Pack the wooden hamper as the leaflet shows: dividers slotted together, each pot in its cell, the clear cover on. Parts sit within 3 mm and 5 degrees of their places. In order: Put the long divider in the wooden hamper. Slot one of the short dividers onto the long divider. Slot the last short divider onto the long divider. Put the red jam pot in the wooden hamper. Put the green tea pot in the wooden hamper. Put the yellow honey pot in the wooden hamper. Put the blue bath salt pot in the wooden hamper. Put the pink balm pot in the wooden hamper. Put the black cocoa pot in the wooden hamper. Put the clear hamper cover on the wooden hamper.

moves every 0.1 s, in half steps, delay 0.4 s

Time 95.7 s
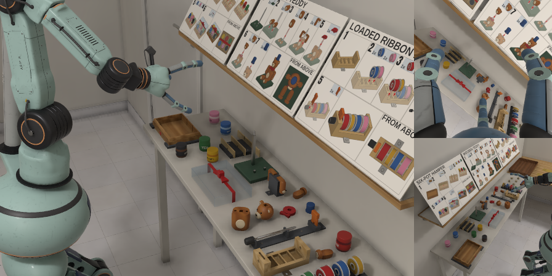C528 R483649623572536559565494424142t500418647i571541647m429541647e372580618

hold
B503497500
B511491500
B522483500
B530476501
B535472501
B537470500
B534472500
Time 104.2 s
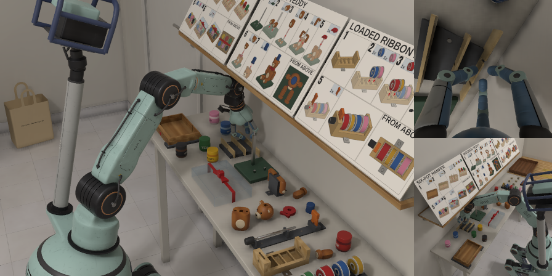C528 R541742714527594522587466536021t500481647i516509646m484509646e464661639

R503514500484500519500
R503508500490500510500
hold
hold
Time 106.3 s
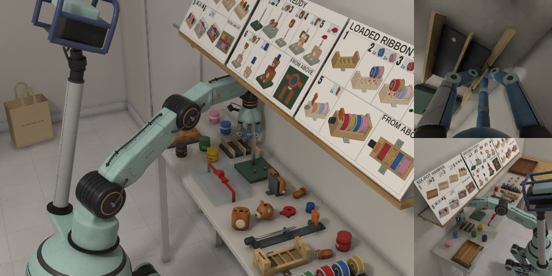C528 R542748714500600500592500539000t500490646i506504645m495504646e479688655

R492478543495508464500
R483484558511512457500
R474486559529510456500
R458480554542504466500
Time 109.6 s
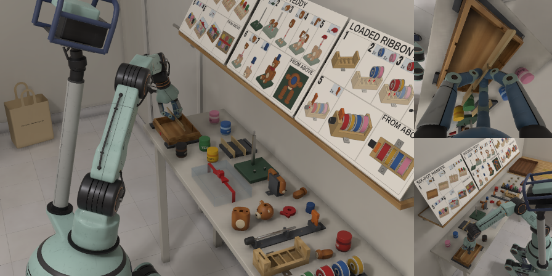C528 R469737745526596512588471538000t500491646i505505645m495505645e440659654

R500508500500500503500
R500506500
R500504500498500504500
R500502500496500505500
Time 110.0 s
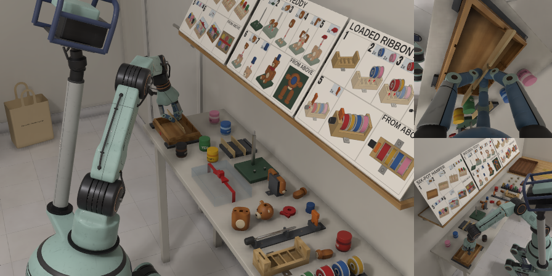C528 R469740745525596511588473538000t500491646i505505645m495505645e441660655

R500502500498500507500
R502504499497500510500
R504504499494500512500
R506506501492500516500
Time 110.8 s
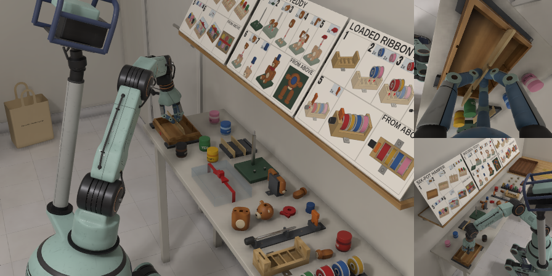C528 R469741745517598508590482538000t500491646i505505645m495505645e443662657

R504504502496500511500
R504504499496500508500
hold
hold
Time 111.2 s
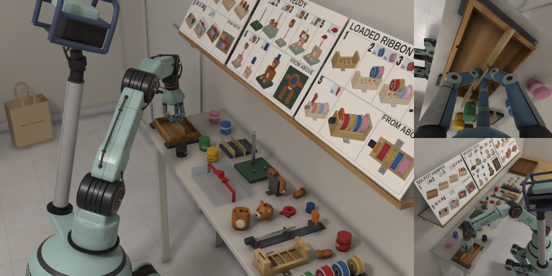C528 R470742746506600503592494539000t500491646i505505645m495505645e445667661

hold
hold
R500490497508500501500
R499482496516500498500
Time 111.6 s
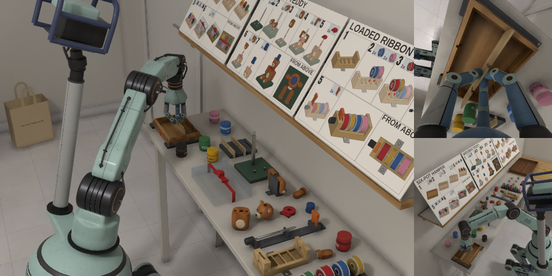C528 R470742746500600500592500539000t500491646i505505645m495505645e447670663

R496482495518500484500
R492490496520500470500
R492494496518500467500
R492496496513500473500
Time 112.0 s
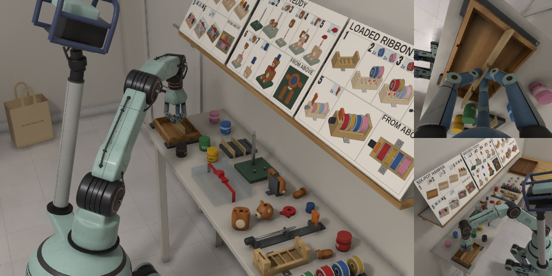C528 R470741746500600504592499539000t500491646i505505645m495505645e447668661

R494498499506500485500
hold
hold
hold
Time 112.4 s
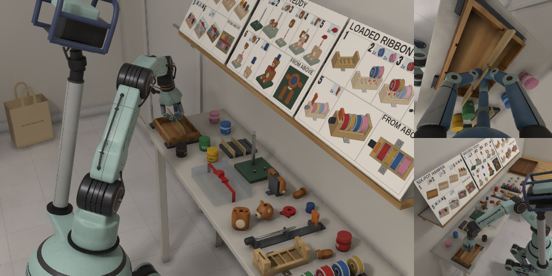C528 R469739745519597517589475538000t500491646i505505645m495505645e443659652

R500504500496502498500
R500508503489502498500
R501508504488502501500
R501508502
R500504500498502501500
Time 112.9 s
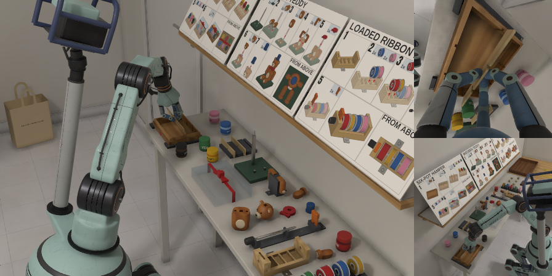C528 R469739745523595519588471537000t500491646i505505645m495505645e441657650

R497502500498500504500
R498504501496500505500
R502504499496500508500
R504504499496500511500
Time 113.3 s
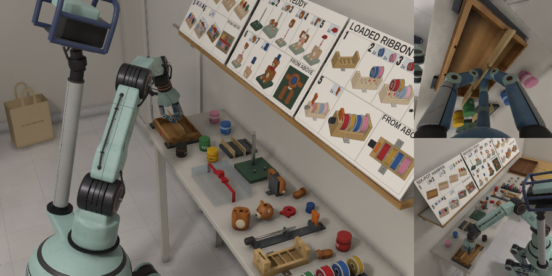C528 R469740745523596513589474537000t500491646i505505645m495505645e441660654

R506502501495500514500
R506500501495500516500
R504502505494500515500
R502502506495500514500
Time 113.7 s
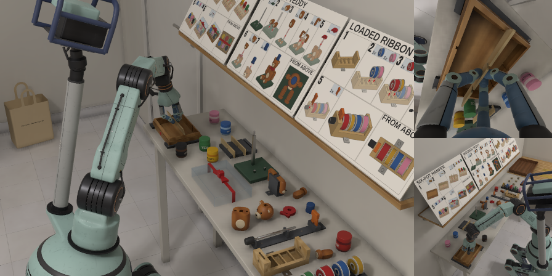C528 R469741745520598510590478538000t500491646i505505645m495505645e442661655

R504504505495500514500
R505504504496500511500
R504504502494500509500
R502504499498500507500
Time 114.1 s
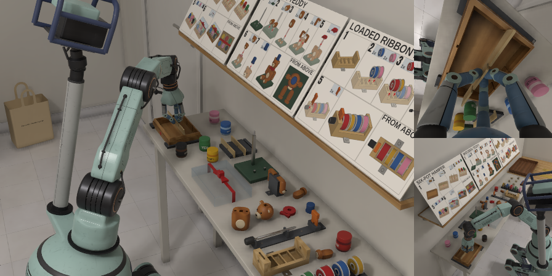C528 R469741745509599506592489539000t500491646i505505645m495505645e444664658

R502502499
hold
hold
hold
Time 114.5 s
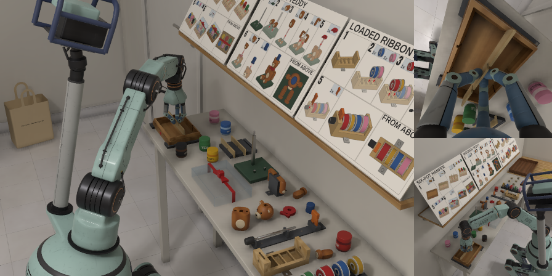C528 R470742746500600502592499539000t500491646i505505645m495505645e447669662

R501510502498500501500
R501518502497500502500
R501522502
R501522502
R502516499
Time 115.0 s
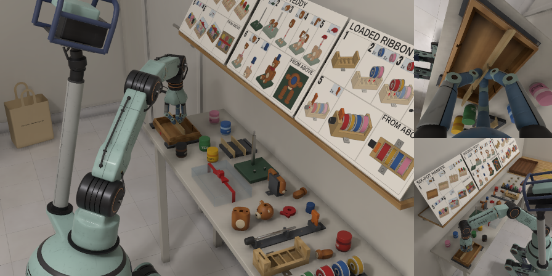C528 R470742746499600502592500539000t500491646i505505645m495505645e447669662

R502510499
R500506500
hold
hold
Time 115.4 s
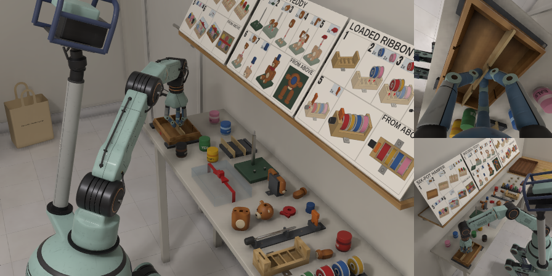C528 R470747746498600501592502539000t500491646i505505645m495505645e448671663

Rt500518489i480487484m520487484
Rt500506497i493495496m507495496
Rt500499500i501500500m499500500
Rt500497500i503502500m497502500
R500502500t500496500i504502500m496502500
Rt500492499i508504500m492504500
Rt500492500m492503501
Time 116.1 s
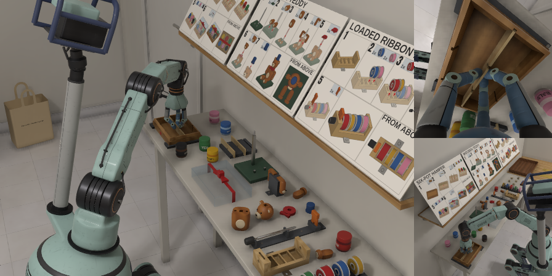C528 R470748746498600501592501539000t500490646i505505645m495505646e448671663

Rt500496500i506502501
hold
Rt500501500i502500501
R500498500m499500500
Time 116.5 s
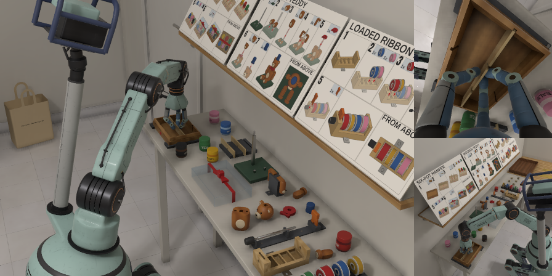C528 R470748746498600501592502539010t500485647i510507645m490507646e448671663

R500484500
R502468499
R510462487508500497500
R521462472514500492500
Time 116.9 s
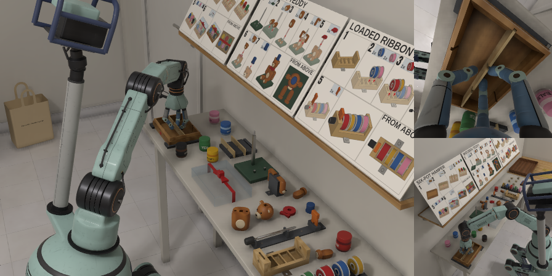C528 R470748746498600501592502539021t500481647i516509647m484509647e448671663

R540466450520500487500
R558474434525502484500
R566480428522502483500
R570486426516500485500
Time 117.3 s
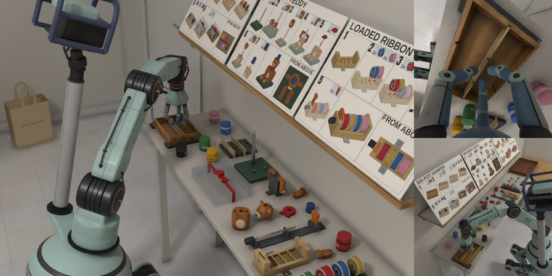C528 R473741743501600506592497539021t500481647i516509647m484509647e447665657

R574490425510500487500
R575490427506500491500
R574492428501502492500
R572496429498502491500
